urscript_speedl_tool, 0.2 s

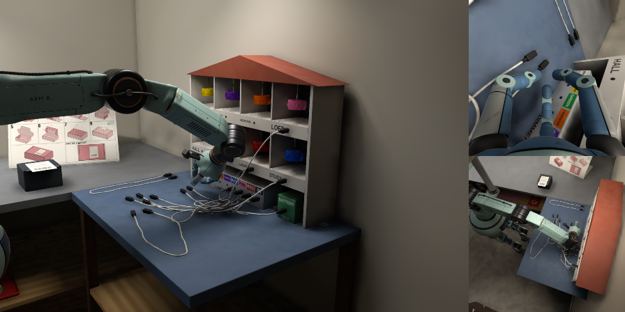R -115 404 1300, -46 64 61, 50 -39 78, 22, tips 0 -19 146, 17 9 147, -16 10 146. Base. Camera 454, 0 24 97, 100 -1 0

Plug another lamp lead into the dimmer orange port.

speedl(in_tool([0.045, 0.005, 0.106, -0.07, -0.03, 0.07]), a=5)
rq_move(215)
set_thumb([0.000, 0.000, 0.000])
set_index([0.000, 0.000, 0.000])
set_middle([0.000, 0.000, 0.000])
set_base([0.000, 0.000, 0.00])
